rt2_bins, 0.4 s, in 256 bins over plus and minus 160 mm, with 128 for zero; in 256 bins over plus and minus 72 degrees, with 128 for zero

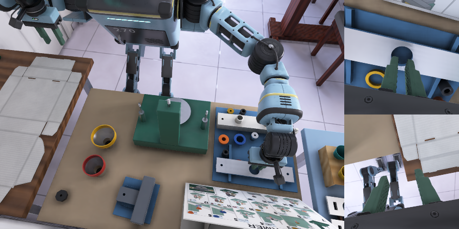R 322 -237 323, -1 0 -100, 0 -100 0, 43. L 595 547 60, 1 0 -100, 1 -100 0, 13. Base. Camera 887 277 871, -50 -8 -86, -14 99 -1

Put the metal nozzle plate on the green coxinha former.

0 128 128 128 128 128 128 154 129 128 108 128 128 127 224 128 128 128
